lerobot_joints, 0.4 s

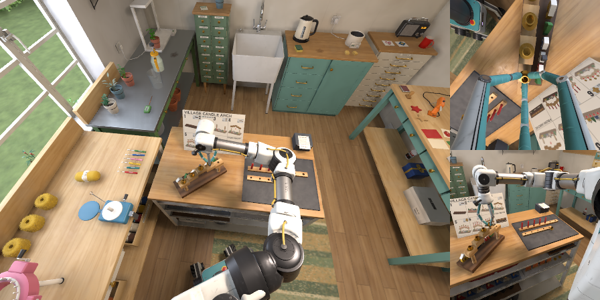R joints 73 40 -74 100 78 -96 72, 607 -173 206, 0 0 -100, 97 -25 0, 14, tips 0 -14 199, 12 7 199, -12 6 200. Torso joints 478. Base. Camera 55 -23 1175, 51 -23 -83, -40 -91 1
{"j1.pos": 72.9, "j2.pos": 39.9, "j3.pos": -74.1, "j4.pos": 100.3, "j5.pos": 77.5, "j6.pos": -96.4, "j7.pos": 72.1, "grip.pos": 8, "thumb_x.pos": 0.0, "thumb_y.pos": -13.8, "thumb_z.pos": 199.4, "index_x.pos": 11.8, "index_y.pos": 6.6, "index_z.pos": 199.4, "middle_x.pos": -12.2, "middle_y.pos": 6.1, "middle_z.pos": 199.6, "t1.pos": 478.2, "forward.pos": 0.0, "left.pos": 0.0, "turn_left.pos": 0.0}

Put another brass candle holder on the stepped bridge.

{"j1.pos": 72.6, "j2.pos": 39.1, "j3.pos": -74.7, "j4.pos": 99.4, "j5.pos": 77.3, "j6.pos": -96.8, "j7.pos": 72.0, "grip.pos": 0, "thumb_x.pos": 0.0, "thumb_y.pos": -9.8, "thumb_z.pos": 198.5, "index_x.pos": 5.3, "index_y.pos": 3.6, "index_z.pos": 196.6, "middle_x.pos": -5.0, "middle_y.pos": 1.7, "middle_z.pos": 197.2, "t1.pos": 478.2, "forward.pos": 0.0, "left.pos": 0.1, "turn_left.pos": 0.0}
